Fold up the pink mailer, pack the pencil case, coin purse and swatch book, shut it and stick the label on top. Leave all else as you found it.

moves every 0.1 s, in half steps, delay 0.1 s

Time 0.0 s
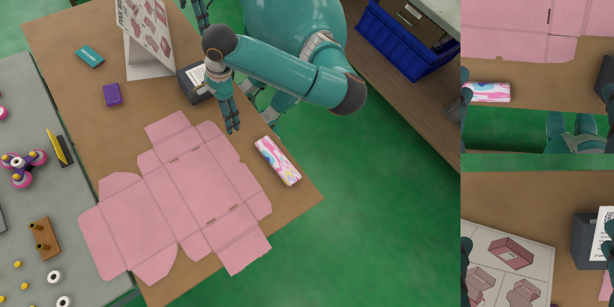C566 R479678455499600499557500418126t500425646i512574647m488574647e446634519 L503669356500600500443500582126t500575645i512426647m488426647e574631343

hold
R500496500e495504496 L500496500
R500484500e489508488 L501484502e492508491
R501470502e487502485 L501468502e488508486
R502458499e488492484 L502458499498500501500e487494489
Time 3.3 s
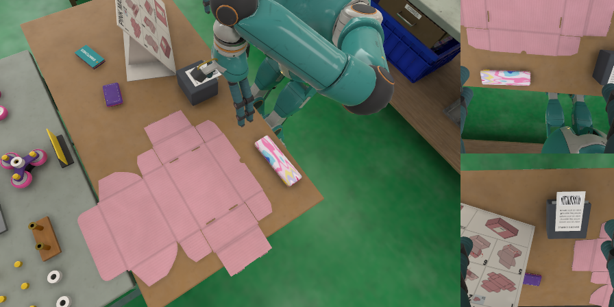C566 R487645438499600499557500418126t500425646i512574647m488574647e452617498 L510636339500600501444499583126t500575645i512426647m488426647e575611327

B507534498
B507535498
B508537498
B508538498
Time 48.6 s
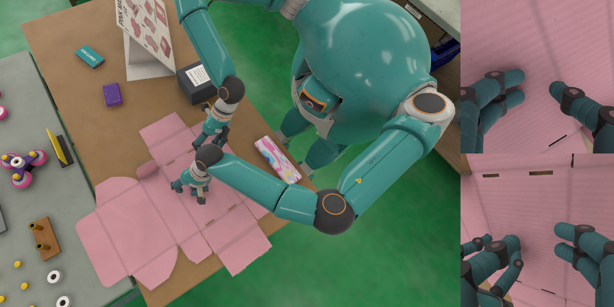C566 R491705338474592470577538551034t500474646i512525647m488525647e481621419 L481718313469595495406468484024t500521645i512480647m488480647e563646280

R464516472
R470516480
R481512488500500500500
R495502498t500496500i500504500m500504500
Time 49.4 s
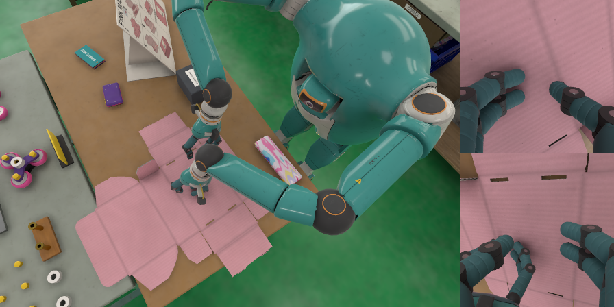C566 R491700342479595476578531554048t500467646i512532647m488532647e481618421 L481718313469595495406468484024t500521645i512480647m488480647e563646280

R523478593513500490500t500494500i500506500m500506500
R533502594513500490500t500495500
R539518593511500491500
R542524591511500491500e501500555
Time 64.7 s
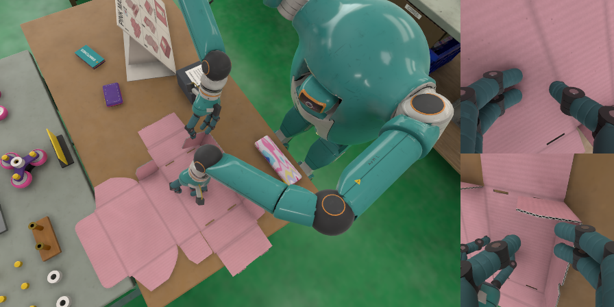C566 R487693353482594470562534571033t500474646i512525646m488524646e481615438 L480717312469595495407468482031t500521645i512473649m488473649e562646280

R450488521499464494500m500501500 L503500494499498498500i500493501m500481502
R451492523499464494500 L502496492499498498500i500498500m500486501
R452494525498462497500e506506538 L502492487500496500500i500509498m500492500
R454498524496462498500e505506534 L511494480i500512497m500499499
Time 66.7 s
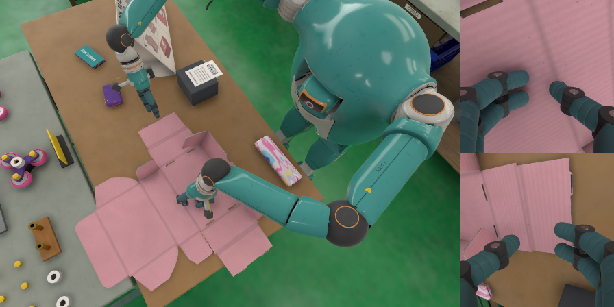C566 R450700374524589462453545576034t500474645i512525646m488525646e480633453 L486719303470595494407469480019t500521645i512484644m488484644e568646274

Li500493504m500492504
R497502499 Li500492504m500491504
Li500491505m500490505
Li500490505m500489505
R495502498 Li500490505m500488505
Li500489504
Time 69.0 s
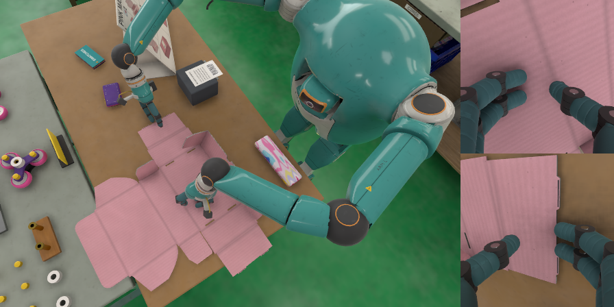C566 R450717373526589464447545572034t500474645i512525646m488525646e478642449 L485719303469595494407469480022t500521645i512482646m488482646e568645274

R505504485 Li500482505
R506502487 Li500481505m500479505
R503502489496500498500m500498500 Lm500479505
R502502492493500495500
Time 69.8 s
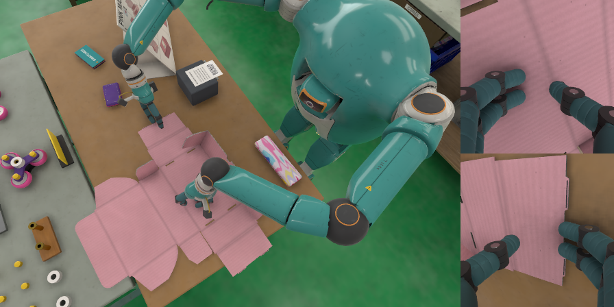C566 R450716373528587460449549571038t500474645i512529647m488529647e479642450 L485718303469595494407468480023t500521645i512480647m488481647e568645274

Ri500492499m500492499 Lm500478504
hold
Ri500491498m500491498 Li500481504
Ri500490498m500490498 Lm500478504
hold
R505500488495498496500i500490498m500489498 Lm500478504
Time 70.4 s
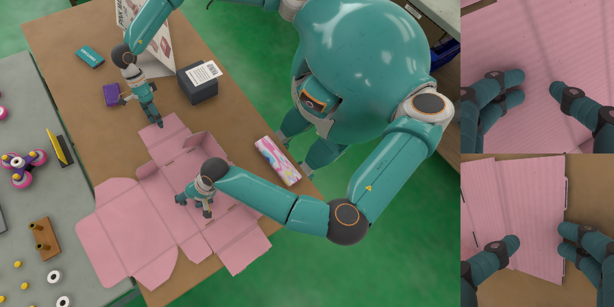C566 R450716373529587459449550570037t500474645i512528647m488528647e479643450 L485718303469595493407468480024t500521645i512480647m488480647e568645274

Ri500489497
R505496485496500498500m500488497
R507494484499500498500i500489497
R507492484i500489497m500488497
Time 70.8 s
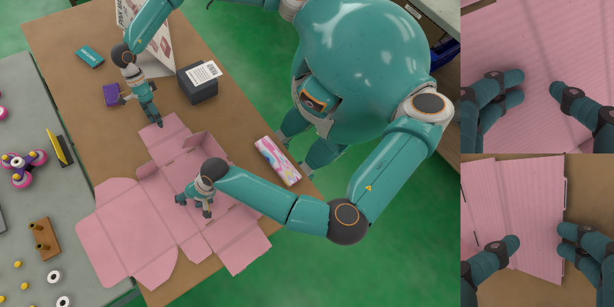C566 R450715373529586459450550570036t500474645i512527647m488527647e479643450 L485718303469595493407468480024t500521645i512479647m488480647e568645274

R509490483500498500500i500489497m500488497
R508488482504498502500i500488497
R510484478507500505500m500488497
R513478474512500509500m500488497
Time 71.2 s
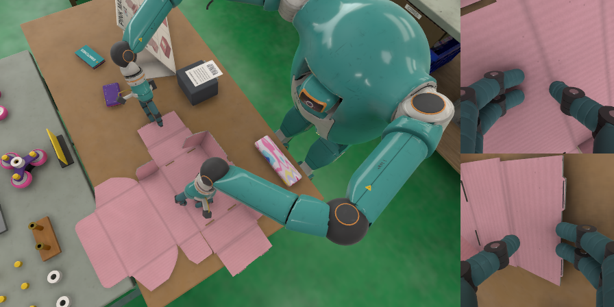C566 R451712372525590464448544573035t500474645i512526646m488526647e479640449 L485718303469595493407468480024t500521645i512479647m488480647e568645274

R516476472515498510500 Li500483504
R519476469514498508500m500488497
R519478469511498507500
R520480466508498507500e500472475
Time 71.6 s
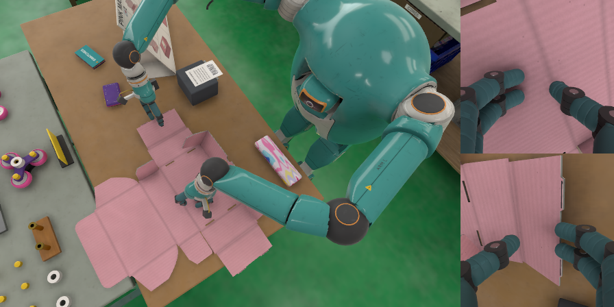C566 R453707370518595474445532577034t500474645i512525646m488525646e478633446 L485718303469595493407468480024t500521645i512479647m488480647e568645274

R521484465507498505500i500489498m500488498e500478475
R521486465506500503500m500489498
R512490477498500497500i500492499 Lm500479504
R496490498483498487500m500494499
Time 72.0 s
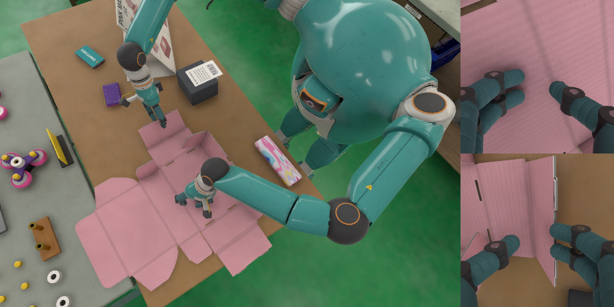C566 R456702365516596478444527578026t500474645i512517645m488517645e478629442 L485718303469595494407468480024t500521645i512480647m488480647e568645275

R480498521473500481500t500492500i500508501m500507501 Li500483504
R470512536477500483500i500514502m500515502
R470532536487500489500i500515502m500516502
R476550527494500494500i500510501m500511501
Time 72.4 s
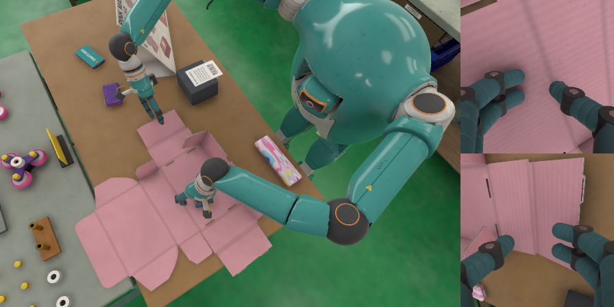C566 R451705372526590464447544573046t500466645i512529646m488529646e479635450 L485718303469595494407468480024t500521645i512480647m488480647e568645275

R484558516
R493556504i500503500
R502538492
R511512480
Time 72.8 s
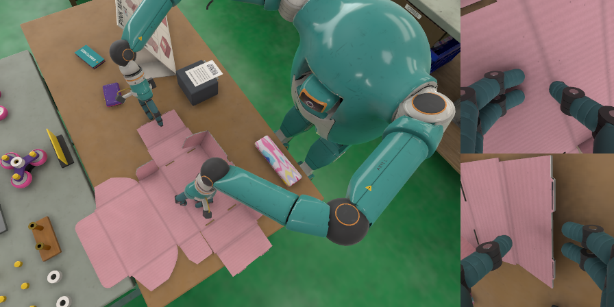C566 R450714373527589463448545572049t500466645i512533646m488533646e479640449 L485718303469595494407468480024t500521645i512480647m488480647e568645275

R516488475499500503500 Li500484504
R513468479498500504500e503470505
R512456481496500505500e503466510
R518452478498500504500
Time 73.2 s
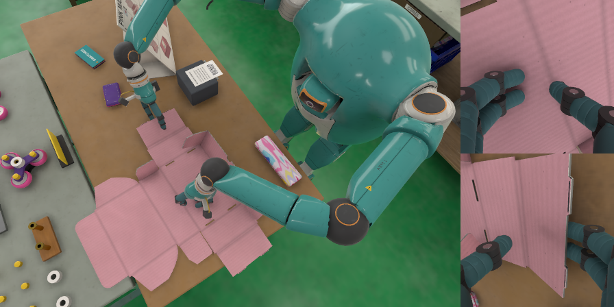C566 R454708368524589462446545571050t500466645i512533647m488533646e479636450 L485718303469595494407468480024t500521645i512480647m488480646e568645275

R522456474498500504500
R524454466496500505500
R529458463497500506500i500499500
R535462460497500506500
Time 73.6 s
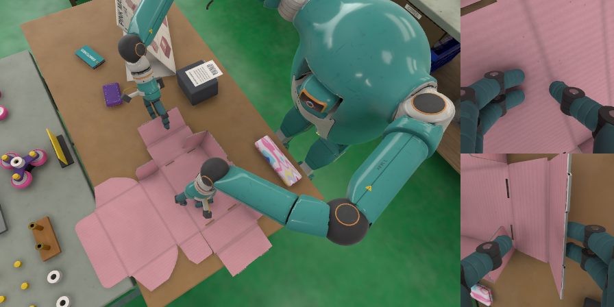C566 R461697361519589459444544570051t500466645i512534647m488534646e479630450 L485718303469595494407468480024t500521645i512480647m488480646e568645275

R537466456494500506500
R540472452492500507500i500498500
R541478451493500508500
R542482449495500507500m500498500
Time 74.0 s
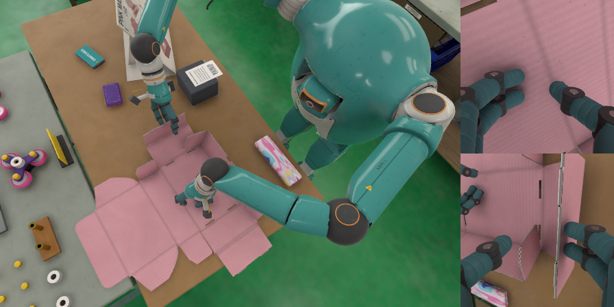C566 R470690351514588455441544568051t500466645i512534647m488534646e480627448 L485718303469595494407468480024t500521645i512480647m488480646e568645275

R540488449494500506500i500498500
R539494450496500505500e497488467
R533500453498500504500i500500499e498486464
R532502454i500501500
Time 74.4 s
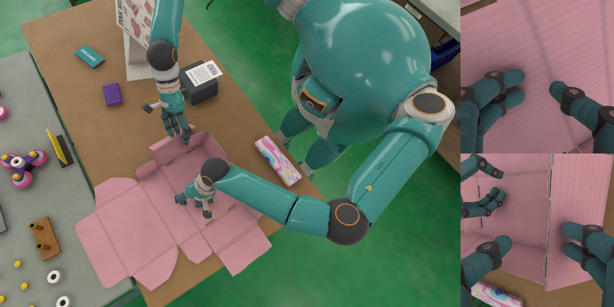C566 R478688341511587453440543567050t500466645i512532646m488533646e479624442 L485718303469595494407468480024t500521645i512480647m488480646e568645275

R522504467i500501500
R509504483
R490498506m500499501
R471490530 Li500485504
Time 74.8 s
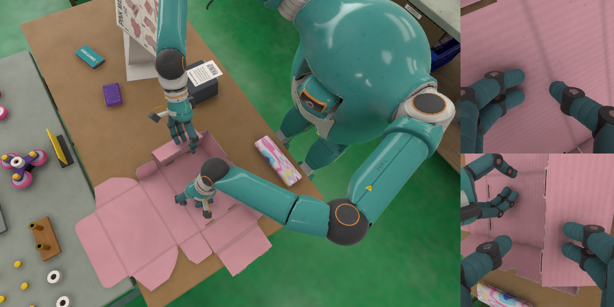C566 R480688339511587453440544567049t500466645i512533646m488532646e479623439 L485718303469595494407468480024t500521645i512480647m488480646e568645275

R461482545501500497500t500508500i500492500m500492500
R459478546502500499500t500512500i500488500m500488500
R469480534t500511500i500489500m500499500
R483490514502500499500t500499499i500501499m500500499
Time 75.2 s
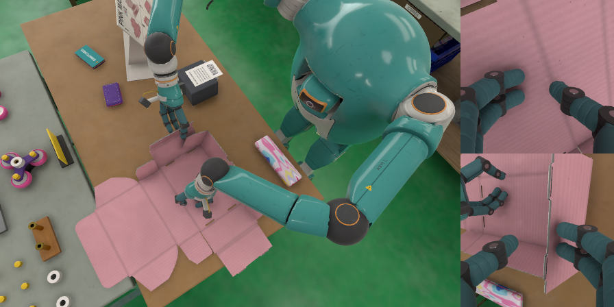C566 R473683348511588453440543567031t500476645i512523647m488525647e480622447 L485718303469595494407468480024t500521645i512480647m488480646e568645275

Rt500498499i500503499m500500499
Rt500501499i500500499m500495499
Rt500506499i500495500m500492499
hold
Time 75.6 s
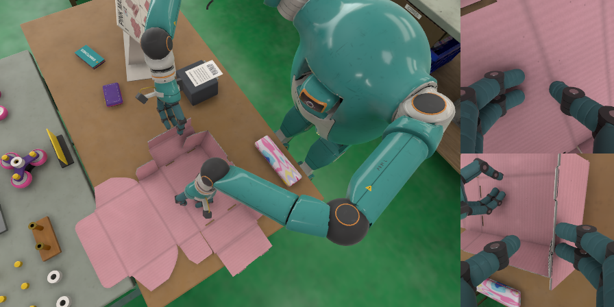C566 R472683349511588454440543567030t500476644i512524646m488524646e480622447 L485718303469595494407468480024t500521645i512480647m488480646e568645275

hold
Rt500502500i500498500m500496500
Rt500502500i500498500
Rt500502500i500498500m500497500
Rt500502500i500498500m500497499
Rt500502500i500498500m500496499
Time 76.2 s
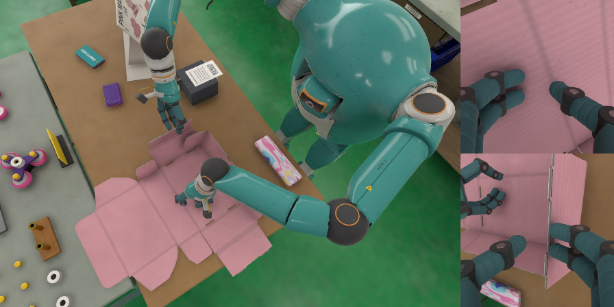C566 R472683349511588454440543567020t500481644i512519646m488518646e480622447 L485718303469595494407468480024t500521645i512480647m488480646e568645275

R497498495503500501500t500497502i500501501m500502501
R502472487508502502500
R506446483514504504500t500497501m500503501
R505456485511502503500
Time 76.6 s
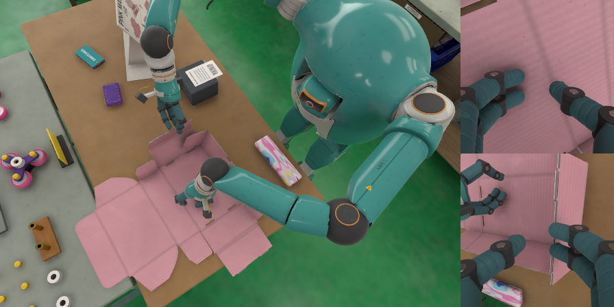C566 R473677347509590458440539570024t500479646i512520647m488520647e480619444 L485718303469595494407468480024t500521645i512480647m488480646e568645275

R499486494505500502500
hold
Rm500499500
R498504497500504500500 L505540502t500505501i500481504m500473504
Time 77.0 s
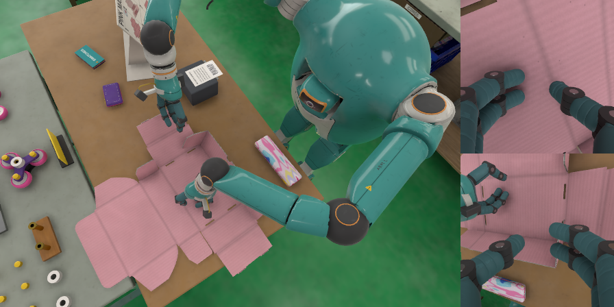C566 R474675347508591460440536571024t500479645i512520647m488520647e481618442 L485718303469595494407468480024t500521645i512480647m488480646e568645275

R501508490501516497500 L505532502t500508500i500476503m500468502
R505512484503530494500 L505522502i500474503m500467502
R507514480503538494500e503484480 L508510502i500474502m500466501
R510512481502540496500 L513498502t500502500i500476502m500469501
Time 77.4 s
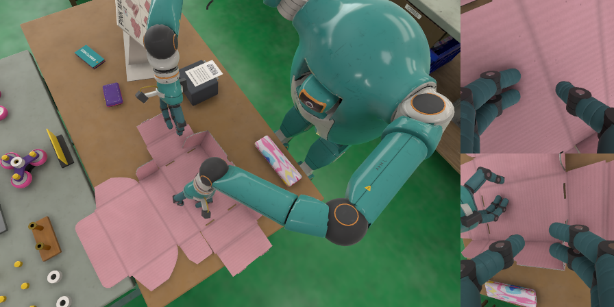C566 R474677344504592460456537582024t500479645i512520647m488520647e481616440 L484717303469595494407469480041t500528645i512471648m488469647e568644274

R512512481502538496500 L513474499i500480500m500475500
R511514482503538494500 L514448497i500489499m500484499
R509514483503538494500 L511426496i500509499m500508500
R511516482503540494500 L520422498502498499500t500509500i500493498m500494498
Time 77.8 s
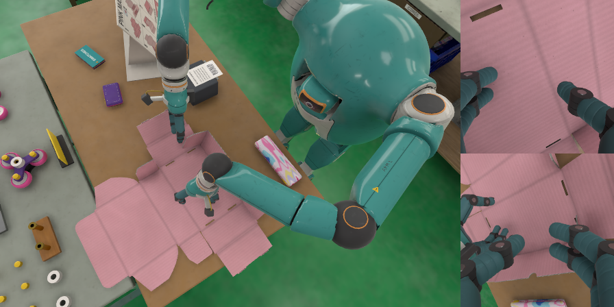C566 R477679340496593462486537592024t500479645i512520647m488520647e481614435 L488705303470595494407469480058t500529645i512457648m488451648e570638272

R511516482503540494500 L534434495505490497500t500504499i500498498m500500499
R511516482503538494500 L549450488507480496500t500508500i500503499m500502499
R511514482502538496500 L558472485509476495500t500505500i500510499m500511499
R511514482502540496500 L561486486510474494500i500505500m500511500
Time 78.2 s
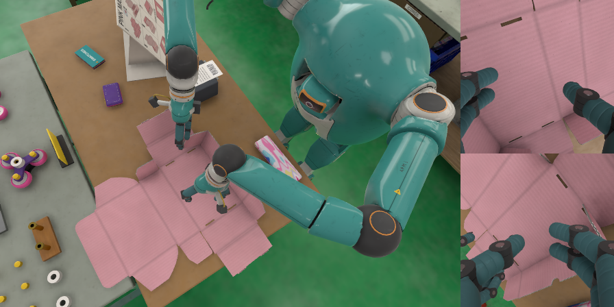C566 R479681336490593466510535593024t500479645i512520647m488520647e482612429 L497695301472596494410472468065t500537645i512458647m488452647e578632267

R511516482503540494500e506492462 L561494486512472493500i500500499m500504500
R508516482503538494500e509490458 L563494485512472493500t500495499i500503500m500501500
R510514481503538494500 L563494485510472494500t500490499i500507500m500504500
R513516479502536495500 L560494489509474495500t500487498i500511500m500507500
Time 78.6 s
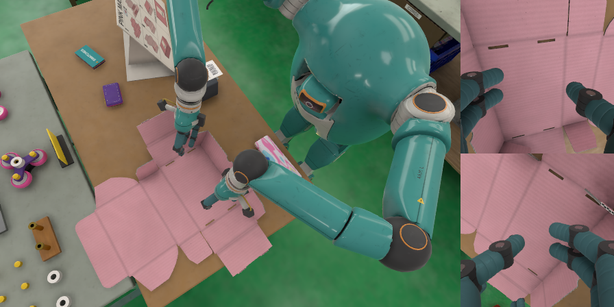C566 R481684332485595472542532585024t500479645i512520647m488520647e483610421 L512693297477597497419479446054t500532645i512463646m488459647e588630262

R523538459499524498500 L562506504506484494500t500505501i500501500m500504500
R532558438497508502500 L565516521502494495500i500497500e533492488
R526574432497500502500 L568522530499500494500
R515580437497498502500 L569520532499500494500
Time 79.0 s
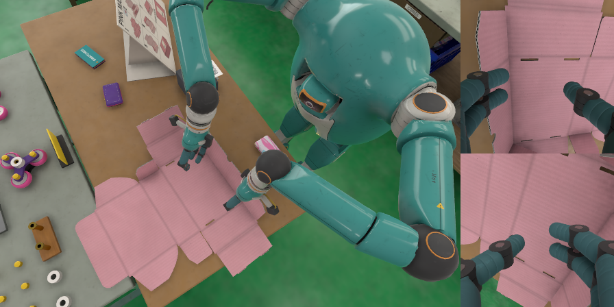C566 R486695321483594472547533582024t500479645i512520647m488520647e485616407 L524695301480598497421482442058t500538646i512463646m488462647e596628259

R498584453 L569522532499500494500
R488584467498500501500 L566522531
R488576484 L566522531500500496500
R494560494 L566522531499500494500
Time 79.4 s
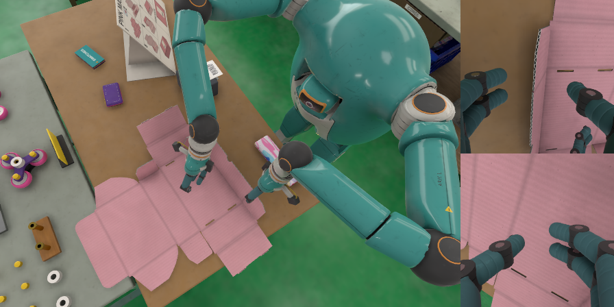C566 R485712313483594471547534582024t500479645i512520647m488520647e486628398 L539699307483599496420484442059t500539646i512462646m488462647e601629257

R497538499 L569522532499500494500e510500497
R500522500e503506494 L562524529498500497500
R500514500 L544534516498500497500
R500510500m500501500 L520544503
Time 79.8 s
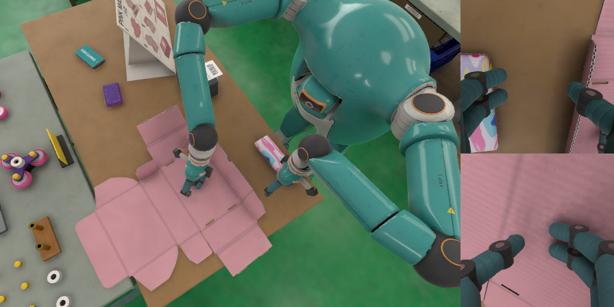C566 R484717313482594470547535581024t500479645i512520647m488519647e487630396 L552705312486599494420485442059t500539646i512462646m488462647e602630257

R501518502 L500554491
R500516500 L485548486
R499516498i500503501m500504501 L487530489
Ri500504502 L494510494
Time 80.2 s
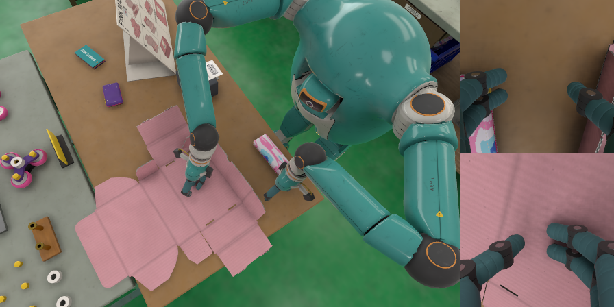C566 R484718313482594471547534581021t500479645i512517645m488517645e487631396 L551714311487599494420486442060t500539646i512462646m488462647e602636256

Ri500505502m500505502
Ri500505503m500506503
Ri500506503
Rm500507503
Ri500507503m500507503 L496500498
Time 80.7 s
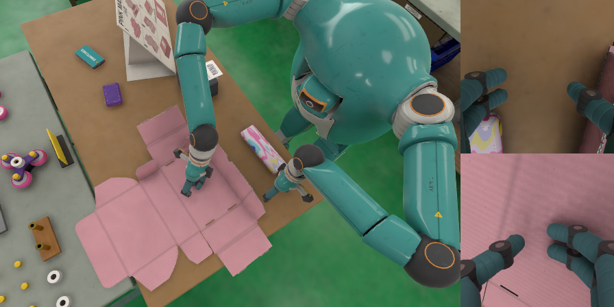C566 R484718313482594471547534581022t500479645i512518645m488517645e487631396 L551714311487599494420486442060t500539646i512462646m488462647e602636256

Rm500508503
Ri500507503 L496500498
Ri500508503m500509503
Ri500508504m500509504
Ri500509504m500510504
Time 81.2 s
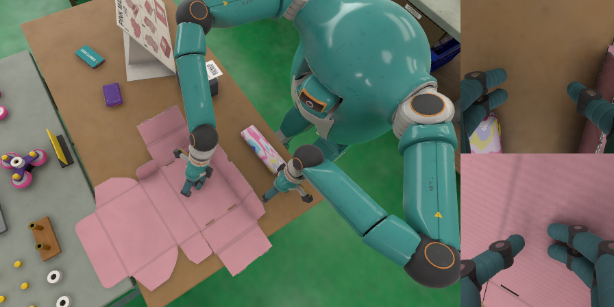C566 R484718313482594471547534581022t500479645i512518646m488518645e487631396 L550714310487599494420486442060t500539646i512462646m488462647e602636256

R500518500 L494498490
R500522500 L484490472498500504500
R500524500i500509503m500510503 L474486462495500507500
R500526500 L468484463495500512500
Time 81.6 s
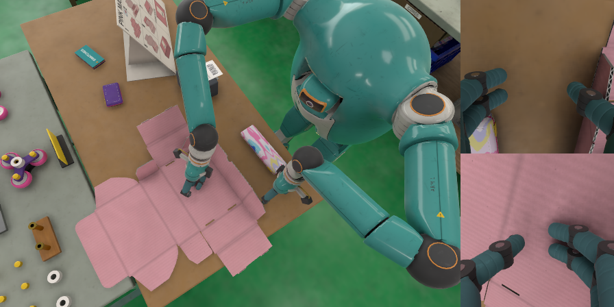C566 R484718313482594470547535581023t500479645i512519646m488519646e487631396 L548712307485599493420484442059t500539646i512462646m488462647e604635256

R500528500 L462486469494500513500
R500530500m500511503 L457488476493500516500
Ri500510503 L447490491490500519500
R498530501m500512504 L436494509490500522500e458508508
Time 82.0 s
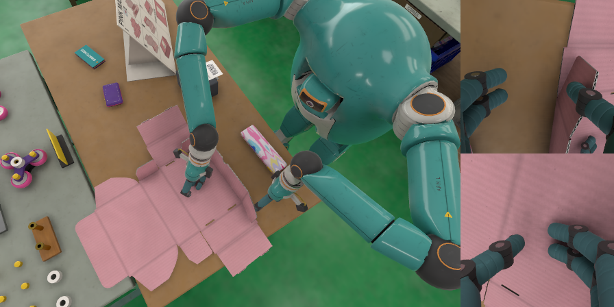C566 R484718313482594470547534581022t500479645i512518646m488518646e487631396 L538709302473595487423470443058t500538646i512462646m488462647e603635256

Ri500511504 L434500526490500522500t500502500e440516516
Ri500512504m500513504 L440506544490500522500e431526521
L451506551491500517500t500491500i500508500m500508500
Ri500513504m500514504 L461506550492500507500t500488500i500512500m500512500
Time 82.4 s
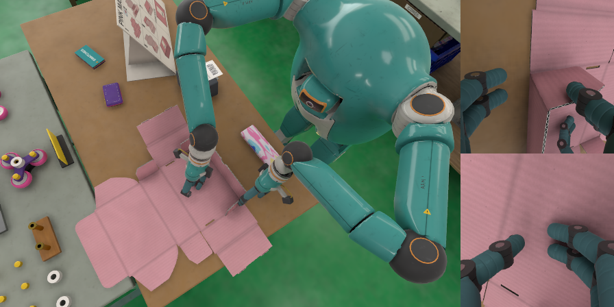C566 R484718313482594470547534581022t500479645i512518646m488518646e487631396 L527709308460590481428456446059t500538646i512462646m488462647e590640260

Rm500515505 L467504539496500498500t500488500i500512500m500512500
L469500527502500487500t500504500i500512500m500512500
Ri500514505m500515505 L474498510506500478500i500512500m500512500
Rm500516505 L478498498514500472500t500496499i500499500m500500499
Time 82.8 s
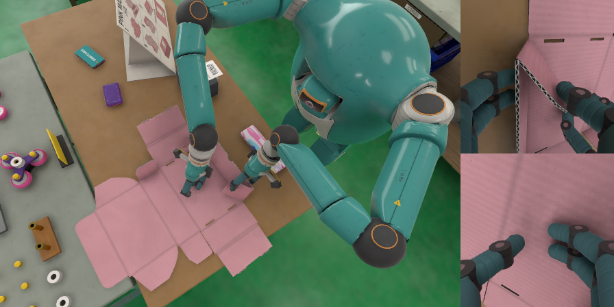C566 R484718313482594470547534581023t500479645i512519646m488518646e487631396 L521710316464591479427459446038t500531646i512476647m488476647e579641266

L485498495515500478500t500487498i500499499m500499499
Ri500514504 L493500495507500489500t500482496i500501498m500501498
Ri500514504 L498502497502500496500t500486497i500507498m500507498
Rm500516504 Lt500492498i500509498m500509498
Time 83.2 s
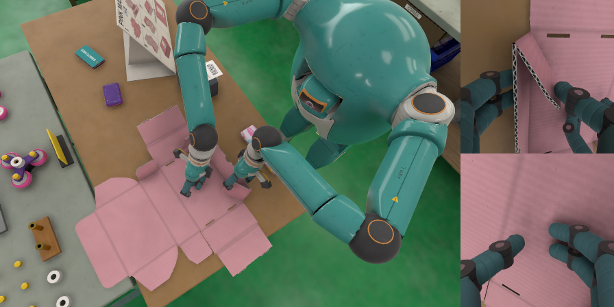C566 R484718313482594470547535581023t500479645i512519646m488519646e487631396 L519710316477596486422473444026t500520644i512477646m488477646e578640266

Lt500495499i500511497m500511497
L496500498t500495499i500510497m500510497
Ri500515504m500517504 Lt500498500i500505499m500505499
Lt500498501i500503500
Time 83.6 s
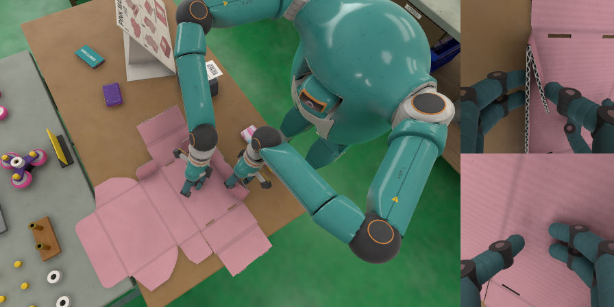C566 R484718313482594470547535581023t500479645i512519646m488519646e487631396 L519710316477596486422473443012t500514643i512485644m488485644e579640266

L495500496t500500501i500501500m500501500
L491500492t500500499i500499500m500499500
L492488491499500503500t500501499
L500470491496500509500t500502499i500498499m500498499e510476494
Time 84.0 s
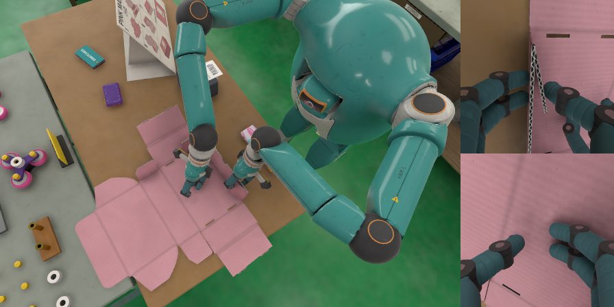C566 R484718313482594470547535581024t500479645i512520646m488520646e487631396 L518709315476596486422473444014t500515643i512484645m488484645e579639266

Rm500517504 L507454492493500511500t500500499i500501499m500501499e514464492
L513444490493500511500t500501500i500500499m500500499
Ri500515504 L504450470498500508500t500502500
L486470430503500505500t500503501i500499501m500499501
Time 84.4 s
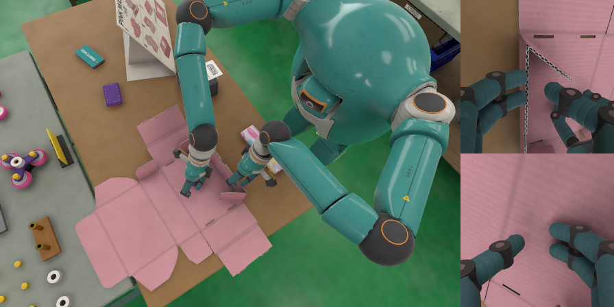C566 R484718313482594470547535581024t500479645i512520646m488520646e487631396 L520698313468593482425464445016t500516642i512482644m488483644e584632263

Rm500518504 L470486402506500503500t500505502i500497502m500497502
L465494393506502503500t500505502i500496502m500496502
L463496394506502503500t500505502m500496501
L463498394505502502500i500497501m500497501e537494488
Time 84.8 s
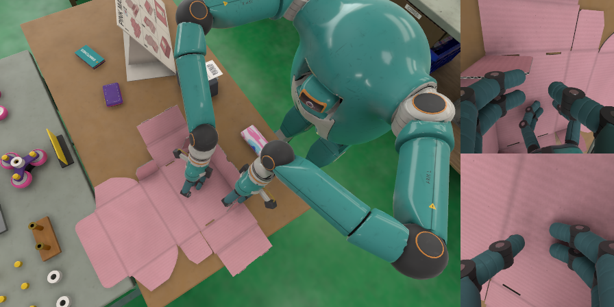C566 R484718313482594470547535581024t500479645i512520646m488520646e487631396 L514695294466593486425464444025t500521644i512479646m488480646e596632258

L463504394501500502500
L462514397497498502500
L463528402491498500500
L462534404484498500500
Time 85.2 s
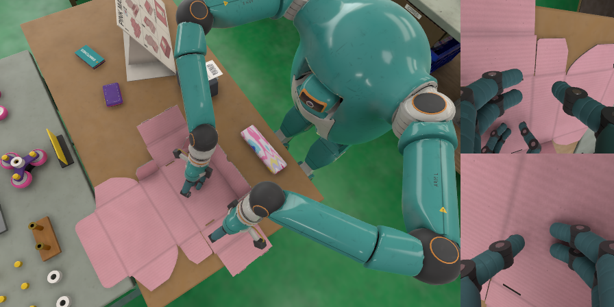C566 R484717313482594470547535581024t500479645i512520646m488520646e487631396 L507696272465592486426463444029t500523645i512477647m488477647e597633258

L466550416483498498500
L475570436487498498500
L483564459491498500500
L492534482
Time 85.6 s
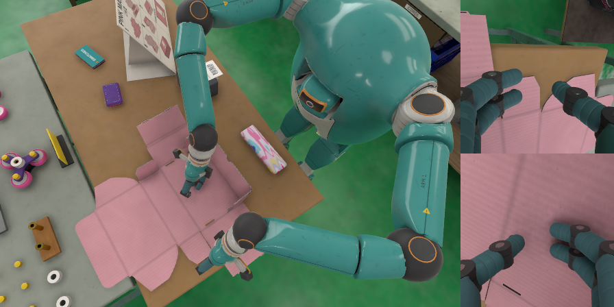C566 R484718313482594470547535581024t500479645i512520646m488520646e487631396 L501708256466591477426459447029t500523645i512477647m488477647e593640259

L495510496
hold
hold
Rm500517504
